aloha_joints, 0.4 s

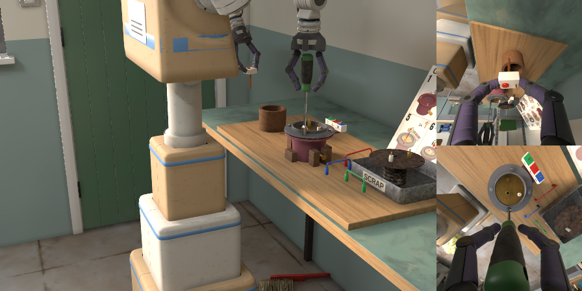R joints 123 16 -124 126 -52 13 -121, 302 -164 249, 0 1 -100, 72 -70 0, 30, tips 0 -23 146, 0 23 146. L joints 84 71 -91 123 -59 6 -23, 331 271 218, 13 -47 -88, 97 26 0, 31, tips 0 24 146, 0 -23 146. Torso joints 628. Base. Camera -442 -1405 591, 34 88 -34, 93 -37 -1
[1.462, 1.241, -1.588, 2.154, -1.024, 0.097, -0.401, 0.24, 0.000, 0.024, 0.146, 0.000, -0.023, 0.146, 2.153, 0.276, -2.171, 2.195, -0.913, 0.221, -2.120, 0.24, 0.000, -0.023, 0.146, 0.000, 0.023, 0.146, 0.628, 0.000, 0.000, 0.000]

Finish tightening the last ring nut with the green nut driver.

[1.462, 1.241, -1.588, 2.154, -1.024, 0.098, -0.401, 0.12, 0.000, 0.012, 0.142, 0.000, -0.007, 0.141, 2.152, 0.276, -2.169, 2.192, -0.916, 0.223, -2.118, 0.06, 0.000, -0.016, 0.146, 0.000, 0.017, 0.146, 0.628, 0.000, 0.000, 0.000]
